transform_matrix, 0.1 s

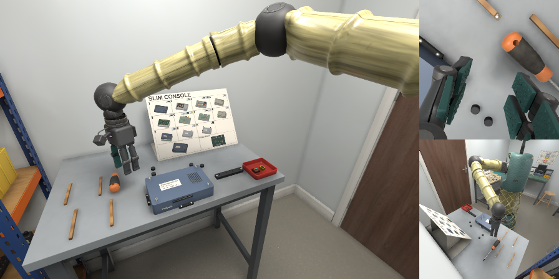R 900 -140 100, -1 -1 -100, 100 -1 -1, 51. Base. Camera 329 110 472, 57 -70 -44, -77 -63 1
matrix: 0.009 1.000 -0.010 0.900 1.000 -0.009 -0.006 -0.140 -0.006 -0.010 -1.000 0.100; gripper: 0.051
base: 0.000 0.000 0.000

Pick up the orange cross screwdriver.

matrix: -0.390 0.921 0.003 0.929 0.921 0.390 -0.003 -0.124 -0.004 0.002 -1.000 0.096
